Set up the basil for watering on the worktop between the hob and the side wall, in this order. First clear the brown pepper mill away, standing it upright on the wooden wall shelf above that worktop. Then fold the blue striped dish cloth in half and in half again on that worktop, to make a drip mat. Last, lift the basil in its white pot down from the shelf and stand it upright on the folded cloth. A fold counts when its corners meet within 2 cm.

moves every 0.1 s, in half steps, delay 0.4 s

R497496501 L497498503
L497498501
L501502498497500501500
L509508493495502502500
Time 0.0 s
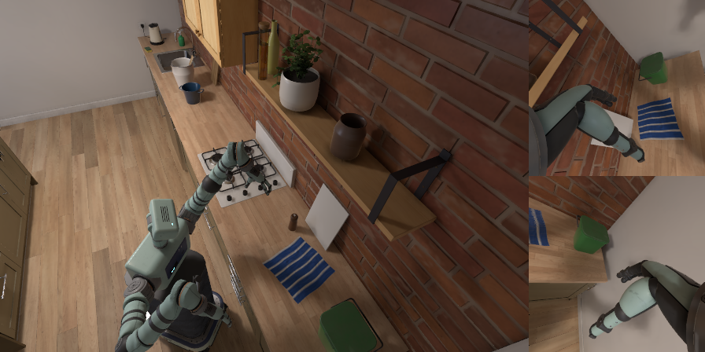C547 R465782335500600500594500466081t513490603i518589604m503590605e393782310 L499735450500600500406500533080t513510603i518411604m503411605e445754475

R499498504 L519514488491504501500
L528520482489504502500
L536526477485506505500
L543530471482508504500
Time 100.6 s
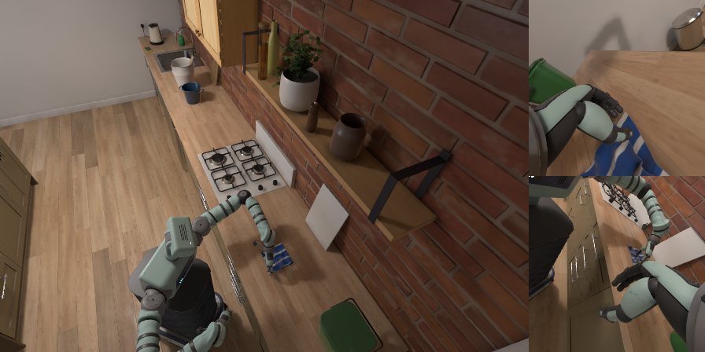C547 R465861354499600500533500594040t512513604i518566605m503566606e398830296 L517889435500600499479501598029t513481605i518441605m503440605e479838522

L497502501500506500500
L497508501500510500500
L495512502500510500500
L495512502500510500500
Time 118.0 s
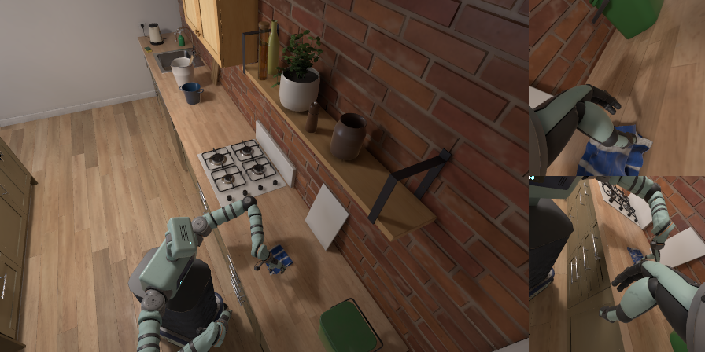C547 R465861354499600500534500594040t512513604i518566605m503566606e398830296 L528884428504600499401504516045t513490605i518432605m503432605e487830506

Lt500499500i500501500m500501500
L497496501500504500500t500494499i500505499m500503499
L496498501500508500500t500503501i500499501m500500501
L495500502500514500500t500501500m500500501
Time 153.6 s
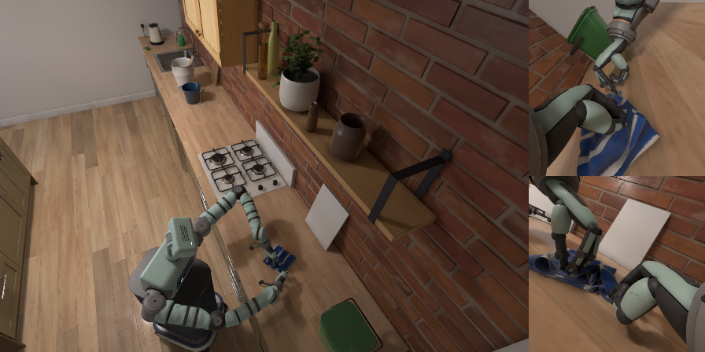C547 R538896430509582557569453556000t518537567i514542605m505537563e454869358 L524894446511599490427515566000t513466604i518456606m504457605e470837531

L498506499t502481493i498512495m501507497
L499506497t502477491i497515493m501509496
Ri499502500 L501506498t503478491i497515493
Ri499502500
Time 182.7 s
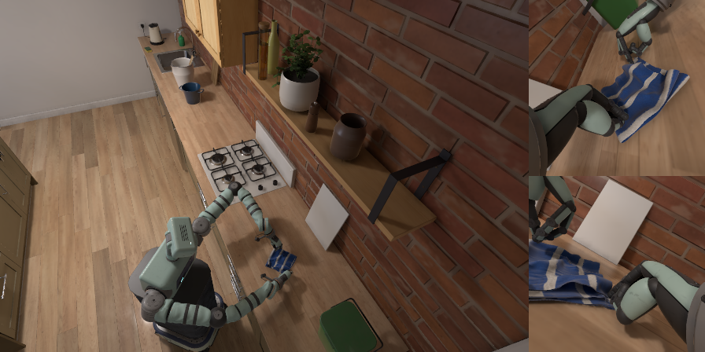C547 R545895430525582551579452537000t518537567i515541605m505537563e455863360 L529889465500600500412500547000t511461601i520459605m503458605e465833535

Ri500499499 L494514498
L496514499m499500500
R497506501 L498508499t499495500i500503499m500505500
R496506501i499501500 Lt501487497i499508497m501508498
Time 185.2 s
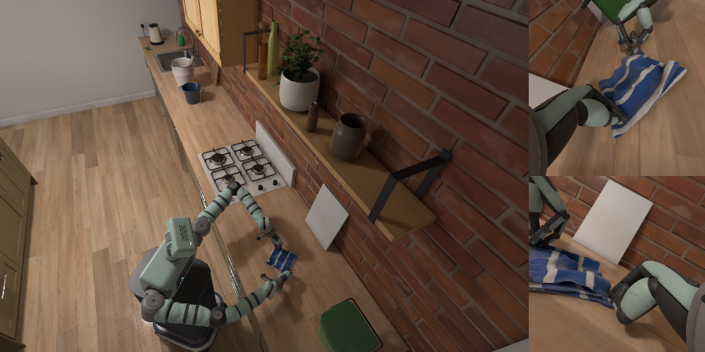C547 R545895431525582551579452537000t518537567i514541605m505537563e455863360 L530894470500600500412500547000t511458604i518463604m504458607e463834536

hold
hold
Ri500497499
hold
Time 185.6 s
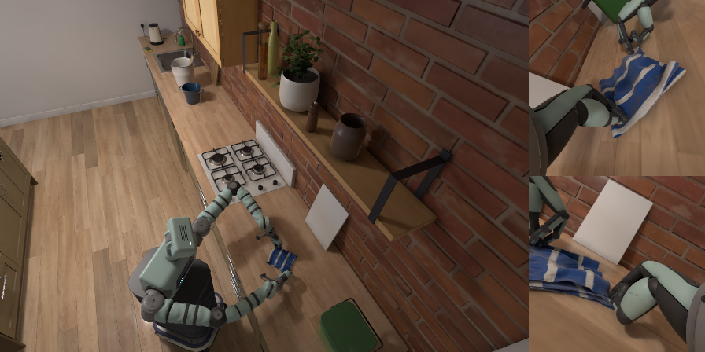C547 R545895431525582551579452537000t518537567i514541605m505537563e455863360 L530894470500600500412500547000t511458604i518463604m504458607e463834537

hold
Ri500496499
Ri501495498
Ri500496498
hold
Ri501495498
Ri501494498
Ri501493498
Ri501493497
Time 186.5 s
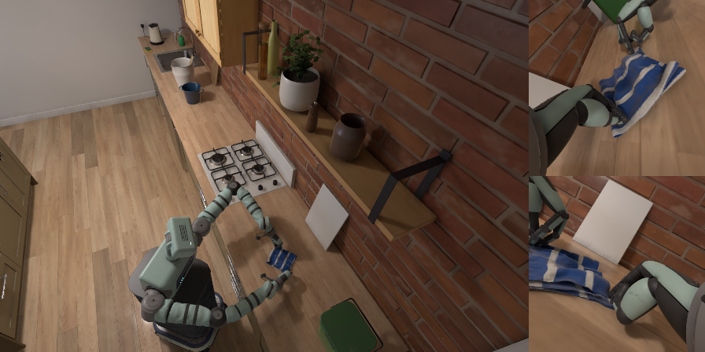C547 R546895431525582551579452537000t518537567i514541604m505537563e455863360 L530894470500600500412500547000t511458604i518463604m504458607e463834537

Ri501495497
hold
Ri501495497
Ri501494498
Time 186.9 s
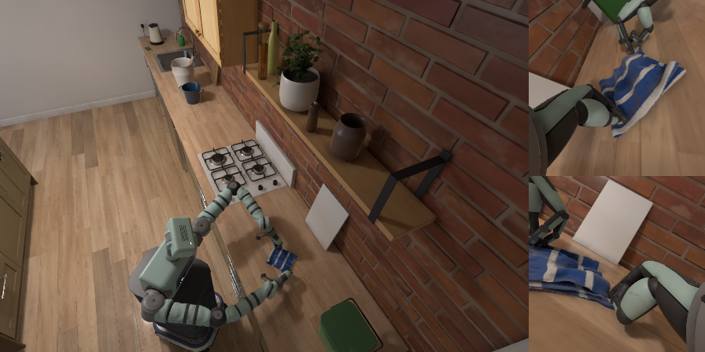C547 R546895431525582551579452537000t518537567i514540605m505537563e455863360 L530894470500600500412500547000t511458604i518463604m504458607e463834537

hold
Ri501492497
Ri502489495
Ri502488494
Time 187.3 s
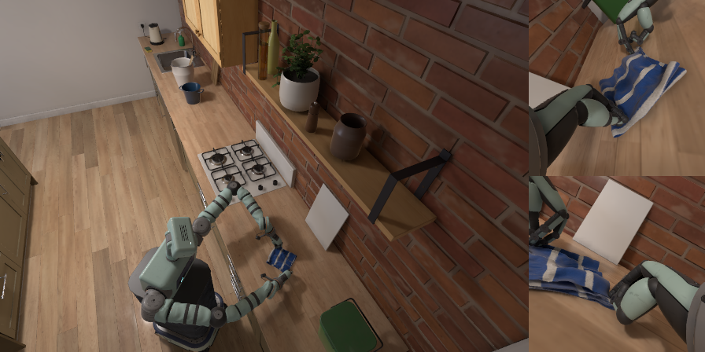C547 R546896431525582551579452537000t518537567i515540604m505537563e455863360 L530894470500600500412500547000t511458604i518463604m504458607e463834537

Ri502488494
Ri502489495
hold
hold
Ri502493496
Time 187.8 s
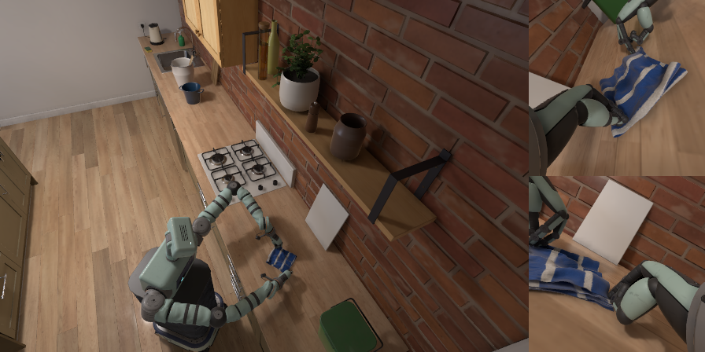C547 R546895431525582551579452537000t518537567i515537603m505537563e455863360 L530894470500600500412500547000t511458604i518463604m504458607e463834537

hold
R496508499
Ri501496497
Ri501497498
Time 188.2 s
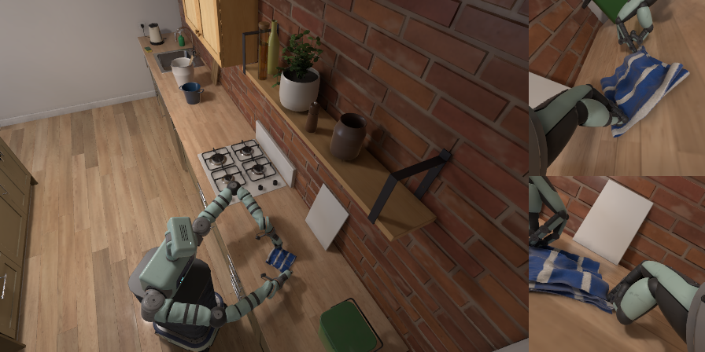C547 R546895431525582551579452537000t518537567i516533602m505537563e455863360 L530894470500600500412500547000t511458604i518463604m504458607e463834537

hold
Ri501498499
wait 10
Ri500498499
hold
L500494500
R496506499 L500482500
Ri499497499 L499470497
Ri500495498 L500466494500502500500
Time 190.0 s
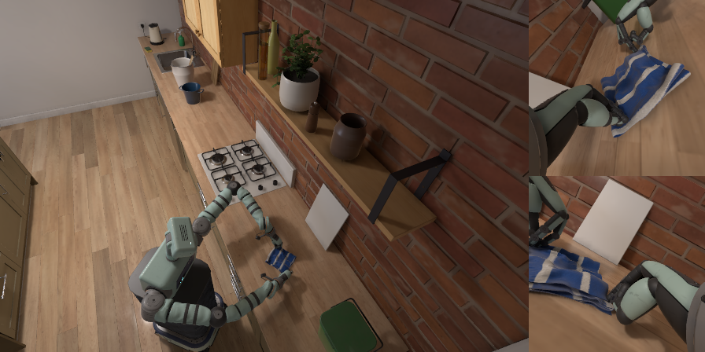C547 R546895431525582551580452537000t518537567i516532600m505537563e455863360 L530894470500600500412500547000t511458604i518463604m504458607e463834537

Ri499498499 L502470482499508497500
Ri501497498 L508482467497516497500
L512490453496522494500t502503501i500496502m500501498
Ri500498499 L515494440494528494500t501505500i501496501m499500498
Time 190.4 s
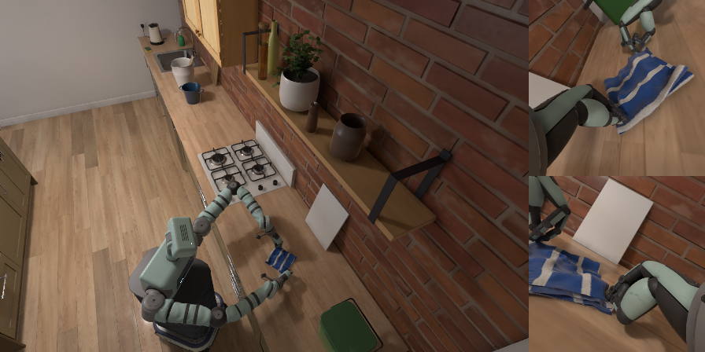C547 R546895431525582551580452537000t518537567i517532601m505537563e455863360 L530890470500600500412500547000t511458604i518463604m504458607e462833537

L518496432492534493500i501496501
Ri500499500 L519496428492536493500t501505500m499501499
L517498429493534491500i501497501
L515498435493530491500t501503501i502497501
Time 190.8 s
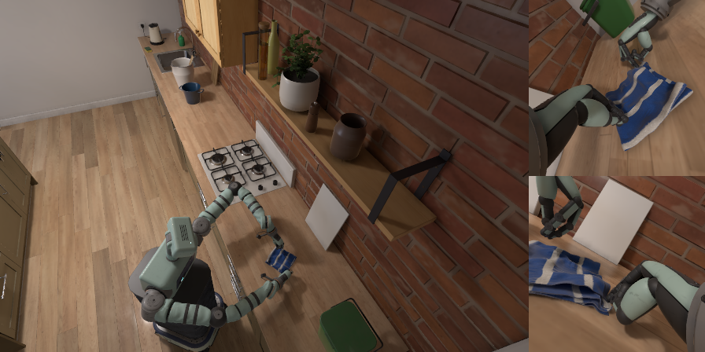C547 R546895431525582551580452538000t518537567i516531600m505537563e455863360 L533886462503600497419504558000t510458604i518461605m504457607e467834533

L516498444492526493500t501502500
Ri499500500 L513500456493522495500t500502500
Ri499501500 L509506469497514497500
L506514483499508497500t500501500i501497501
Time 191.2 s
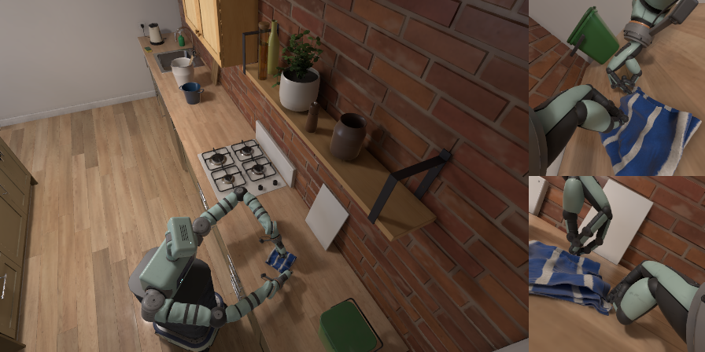C547 R546895431525582551580452537000t518537567i516531601m505537563e455863360 L536886448507599491435511575000t510460603i518462604m502456606e474838528

Ri498502501 L505516491i501498501m500502499
Ri498503501 L504518495
Ri497503501 L503518497e508504490
L505520498t501498501i500501500m501506499
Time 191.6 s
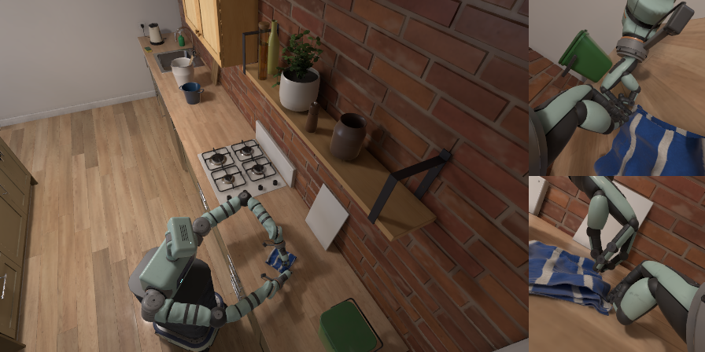C547 R546895431525582551580452537000t518537567i516531601m505537563e455863360 L540887438508599486449516584000t510460602i519462604m502456607e480842522

Ri497503502 L506516500t502490498i499505498m501508498
L509512505t503484495i498509496m502510496
R496508499 L509506510t503482493i497510495m502510495
L511502512t503483493
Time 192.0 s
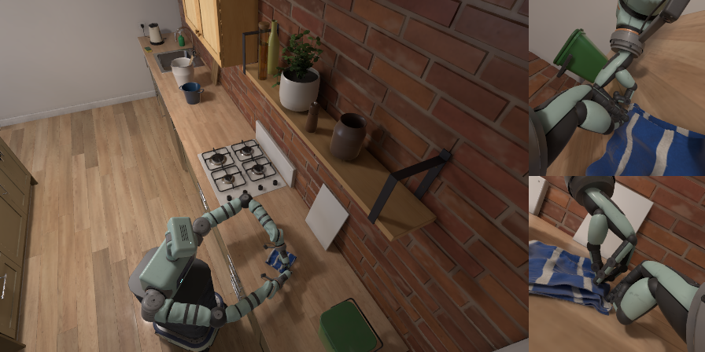C547 R546895431525582551580452538000t518537567i516532601m505537563e455863360 L541891437509599485450517585000t510460602i520462604m502457606e481844521

Ri497502500 L512502515i502511495
L512502513t506482492i501510495
Ri497501499 L512502513t506482492
Ri497501499 L514502515t507482493i500510495
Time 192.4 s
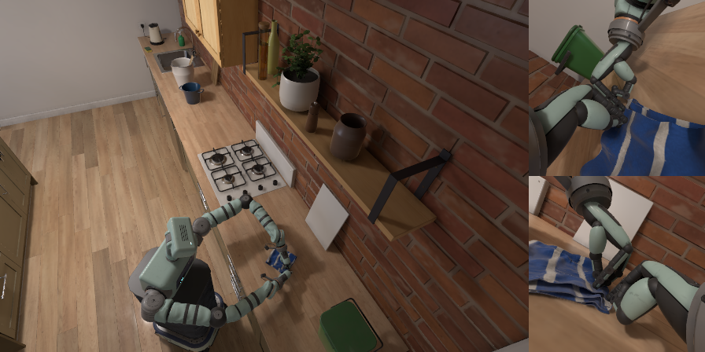C547 R545895431525582551579452538000t518537567i515535603m505537563e455863360 L543894438509599485450517585000t508459603i515462604m501458607e482845520

Ri497502499 L514502515
L512502515
L512502515m503510495
Ri497502500 L514502515t505483492
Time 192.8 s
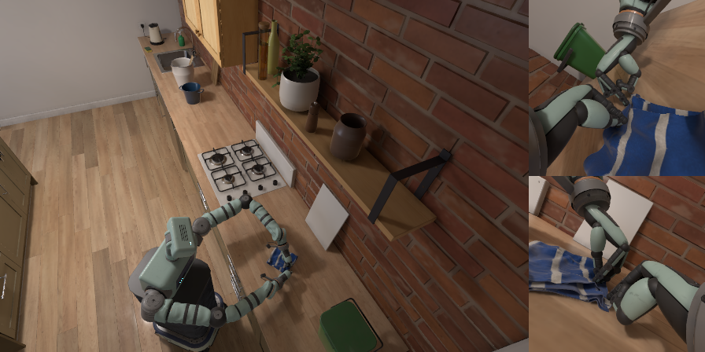C547 R545895431525582551579452537000t518537568i515537603m505537563e455863360 L545894441509598485450517585000t509458603i516463603m501458607e482846520

Ri496502500 L514500515
L512500515
Ri496503500 L509502510
L505502504
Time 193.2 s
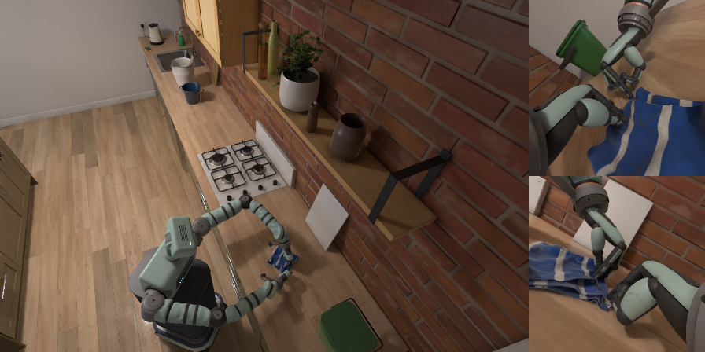C547 R545895431525582551579452537000t518537568i515537604m505537563e455863360 L548894444509598485450517585000t510457604i518463604m501459607e481847521

R498508499i495503500
Ri495503500
Ri495504500
hold
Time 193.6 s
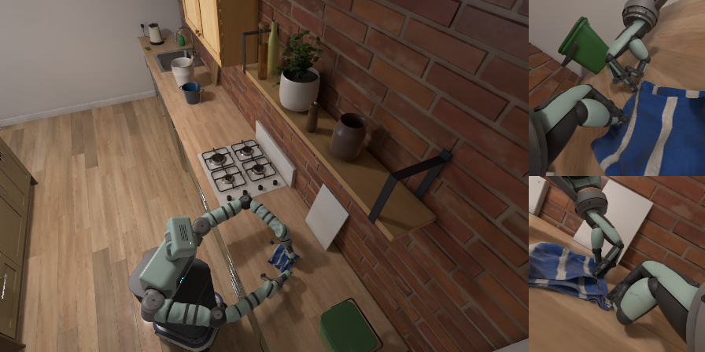C547 R545895431525582551579452537000t518537567i515539604m505537563e455863360 L550894446509598485450517585000t510457603i518463604m501460607e481848521

Ri495504500
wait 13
Ri496502500
hold
hold
hold
hold
hold
hold
hold
hold
hold
hold
Ri497501500
hold
hold
R497508501
hold
hold
hold
R498508499i497500499
hold
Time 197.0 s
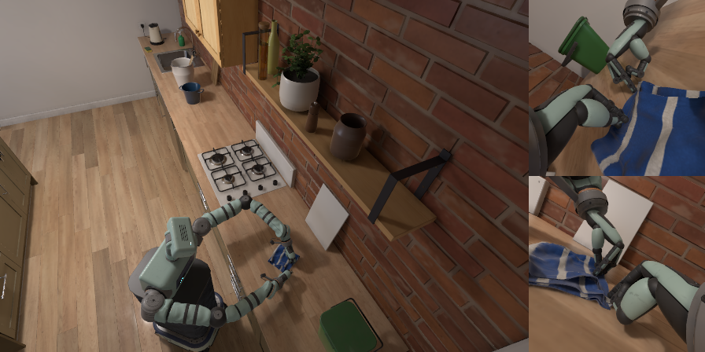C547 R545896431525582551579452537000t518537567i514541605m505537563e455863360 L550894447509598485450517585000t510457603i518463604m502460607e481848521

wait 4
Ri497501499
Ri497501499
Ri497502499
Ri497502499
hold
Ri497503500
Ri497503500
hold
Ri496504500
Ri496504500
Ri496504500
Ri496504500
Ri496504500
Ri496505500
Ri496505500
Ri496505500
Ri496504500
Ri496504500
Ri496504500
Ri496504500
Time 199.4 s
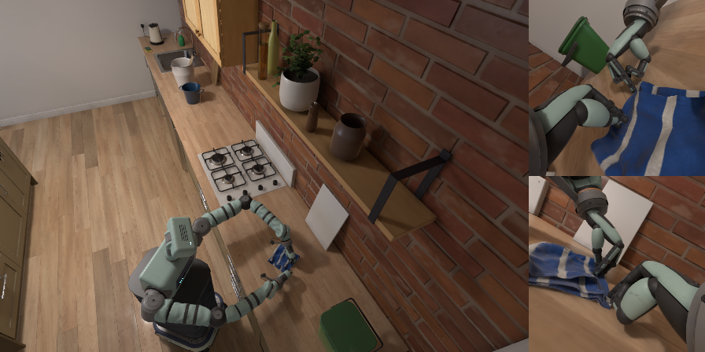C547 R545896431525582551579452537000t518537567i514542605m505537563e455864360 L550894447509598485450517585000t510457603i518463604m502460607e481848521

Ri496504500
Ri496504500
Ri496504500
Ri496504500
Ri496504500
Ri496504500
Ri496504500
Ri496503500
hold
Ri497503500
Ri497503500
Ri497503500
Ri497503500
Ri497503500
Ri497503500
Ri497503500
Ri497503500 Lt504485493
Ri497503500
Ri497503500
Ri497503500
Ri497503500
Ri497503500
Ri497503500
Ri497503500 L501500503
Ri497503500 L506500506
Ri497503500 L511498512
Ri497503500 L512498515
Ri497503500 L514498514
Ri497503500 L514498514
Ri497503500 L514498515
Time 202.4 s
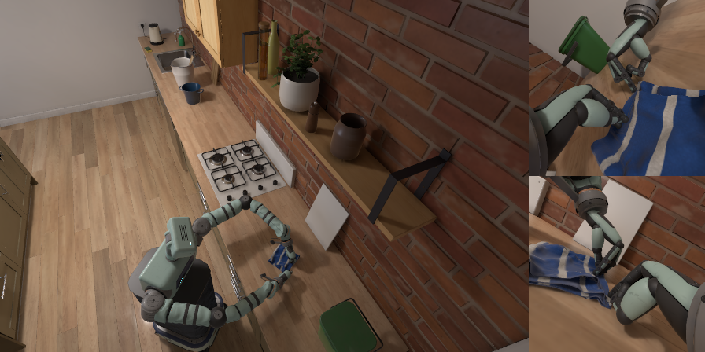C547 R545896431525582551579452537000t518537567i514543605m505537563e455864360 L551894447509599485450517585000t511456603i518463604m502460606e481848521

R496508501i497503500 L514498515
Ri497503500 L516500516
Ri497503500 L516498514
Ri497502499 L516498516
